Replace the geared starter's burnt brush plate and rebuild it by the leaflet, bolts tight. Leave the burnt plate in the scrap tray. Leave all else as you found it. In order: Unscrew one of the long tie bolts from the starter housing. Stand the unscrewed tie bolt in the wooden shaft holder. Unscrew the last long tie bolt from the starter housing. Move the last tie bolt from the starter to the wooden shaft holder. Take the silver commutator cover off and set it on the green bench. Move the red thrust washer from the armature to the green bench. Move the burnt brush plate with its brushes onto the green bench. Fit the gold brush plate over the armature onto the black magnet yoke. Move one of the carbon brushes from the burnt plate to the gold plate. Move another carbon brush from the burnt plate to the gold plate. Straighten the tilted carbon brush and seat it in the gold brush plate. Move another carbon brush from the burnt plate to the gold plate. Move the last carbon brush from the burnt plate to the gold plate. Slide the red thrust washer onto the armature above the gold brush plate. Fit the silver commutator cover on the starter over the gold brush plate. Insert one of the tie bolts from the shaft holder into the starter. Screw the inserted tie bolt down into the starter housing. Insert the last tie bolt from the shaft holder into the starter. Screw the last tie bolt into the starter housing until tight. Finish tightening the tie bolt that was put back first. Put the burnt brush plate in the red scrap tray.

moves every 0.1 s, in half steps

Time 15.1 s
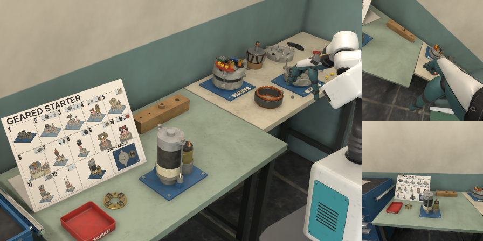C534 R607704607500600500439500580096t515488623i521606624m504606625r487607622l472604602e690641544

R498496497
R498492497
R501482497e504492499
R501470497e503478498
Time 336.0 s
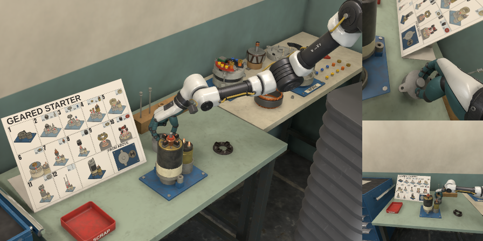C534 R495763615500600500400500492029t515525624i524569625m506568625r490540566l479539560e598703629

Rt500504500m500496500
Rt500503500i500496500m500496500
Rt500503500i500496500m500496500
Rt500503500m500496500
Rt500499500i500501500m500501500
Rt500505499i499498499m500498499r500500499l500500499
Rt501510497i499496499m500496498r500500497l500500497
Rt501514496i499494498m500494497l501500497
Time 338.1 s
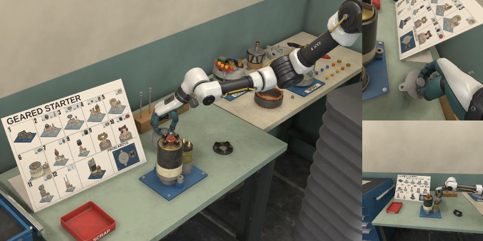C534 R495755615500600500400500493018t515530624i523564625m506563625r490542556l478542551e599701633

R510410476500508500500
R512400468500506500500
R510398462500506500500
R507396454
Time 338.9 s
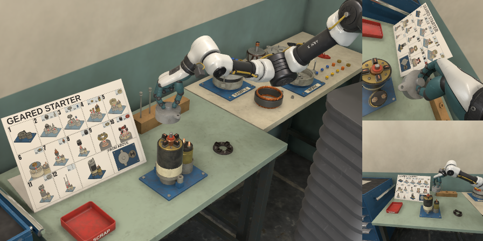C534 R498717598500600500400500500018t515530624i523564625m506563625r490542556l478542551e591699628

R503438420500498500500
R505458416500496500500
R509476418500494500500
R512496426500494500500
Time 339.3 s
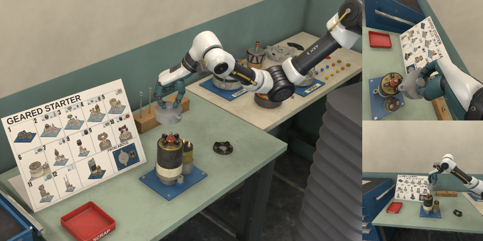C534 R499709581500600499400500498018t515530624i523564625m506563625r490542556l478542551e587702607

R515508437500494500500
R514514449500494500500
R511516463500494500500
R508522480500496500500
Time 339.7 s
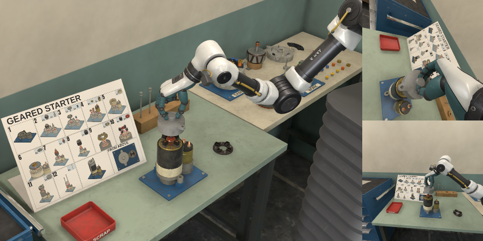C534 R501712570500600500400500494018t515530624i523564625m506563625r490542556l478542551e590704596

R506528491
R503528498
R503522501
R503510501
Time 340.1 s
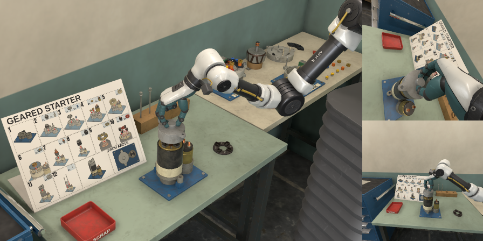C534 R501718570500600500400500493018t515530624i523564625m506563625r490542556l478542551e592706596

hold
hold
R503496498501498502500
R503498498501496502500
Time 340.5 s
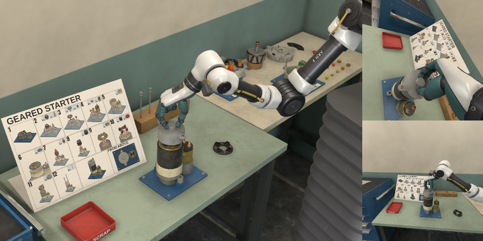C534 R501719570500600500400500492018t515530624i523564625m506563625r490542556l478542551e593706596

R502502499501494502500
R502506499500494500500
R502508499
R502508499500498500500
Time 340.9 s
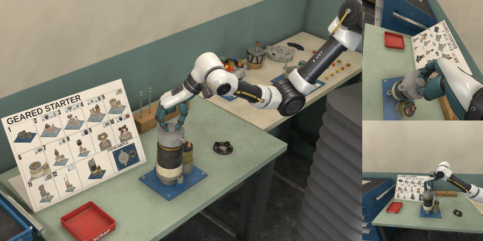C534 R501721569500600500401500489018t515530624i523564625m506563625r490542556l478542551e593706597

R502506499
R503506498
R504506499
R504508499
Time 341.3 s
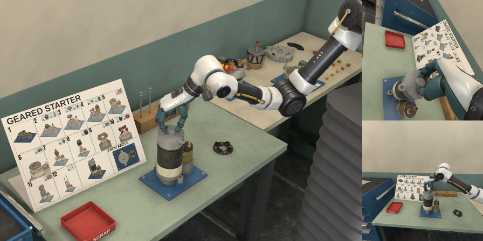C534 R501723569500600500401500489018t515530624i523564625m506563625r490542556l478542551e594707597

R503508501
R502504499
R502500499
hold
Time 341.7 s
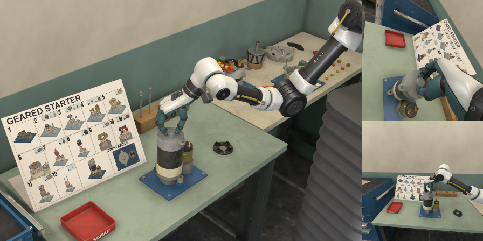C534 R501725569500600500401500489018t515530624i523564625m506563625r490542556l478542551e594707597

hold
Rt500508498i500496499m500496499
Rt500502500i500499500m500499500
Rt500499500i500501500m500501500
Rt500497500i500504500m500503500
Rt500496500i500504500m500504500
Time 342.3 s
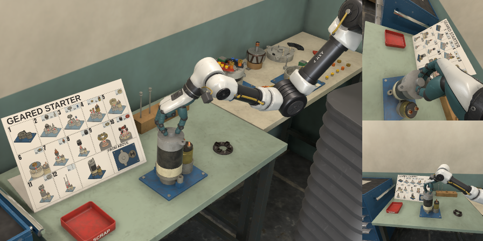C534 R501725569500600500401500489023t515528624i524566625m507565625r490542556l478542551e594707597

hold
Rm500504500r500499502l500499501
Rt500498500i500501500r500497503l501498505
Ri500502500r500498506l500499504
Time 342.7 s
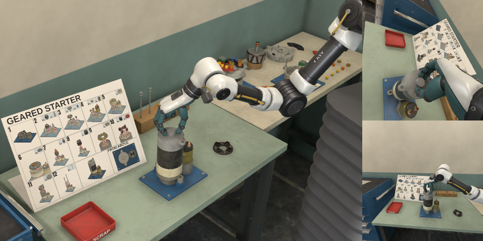C534 R501725569500600500401500489029t515525624i524569625m507569625r490540558l478540553e594707597

R504490499m500501500r500499504l501498504
R504482499r500500503l500499505
R502476499t500499500r500500502
R502478499r500500502
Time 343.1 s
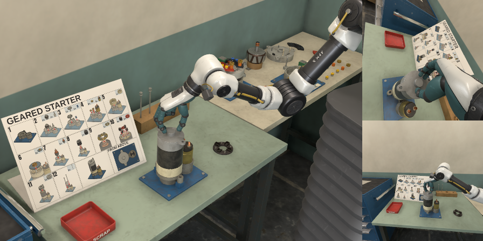C534 R501722570500600500401500489031t515524624i524570625m507570625r490540563l478539559e594707597

R502484499r500500502
Rr500500502
Rr500500502
Rr500500502
Rm500499500
R501496512t500504500i500496500m500495500
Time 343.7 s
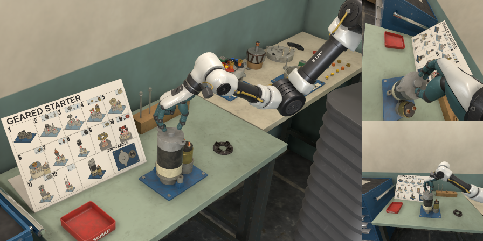C534 R501721570500600500401500489032t515524624i524570625m507570625r490540566l478539559e593706597

R494496533500498500500
R488496560500496500500i500496500m500495500
R483494582500492500500t500503500i500496500
R479496597500490500500t500503500
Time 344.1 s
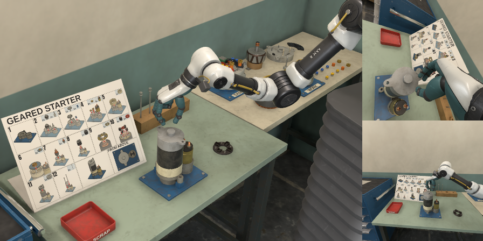C534 R498721580500600500401500486022t515528624i524566625m507564625r490540566l478539559e591704610

R476498606500486500500t500499500i500501500
R475502609500484500500t500504499i499498499m500497499r500500499
R475506612501484502500t500499500i500501500m499500500r500501500
R475512612499488503500t500504500i500497500m500498500r500500499
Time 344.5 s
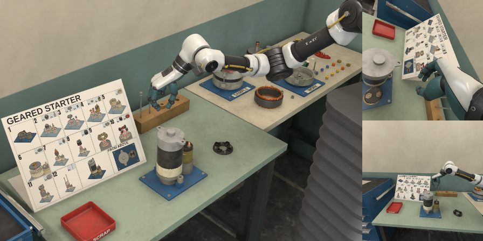C534 R492722603500600501403500475018t515530623i523564625m506562625r490540565l478539559e589694635

R475514609498494501500t501508498i500496499m500497499r500500497l501501498
R477512611t501513497i499493499m500494498r500500497l501501497
R477510611500502500500t500498501i500501501m500501501r500500501l500500501
R476510606501504502500t499494502m500504501r500500502l500500502
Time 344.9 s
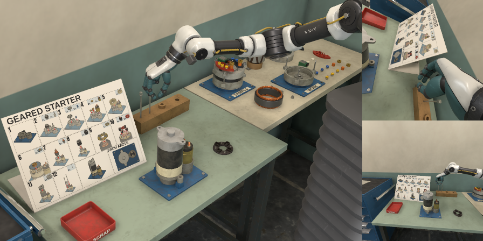C534 R487725625500600500404500473006t516538622i523559624m506559624r490540563l479540557e589682649

R477510601501506502500l500500502
R481508588500506500500r500500501
R484504579500508500500
R489504561502508499500
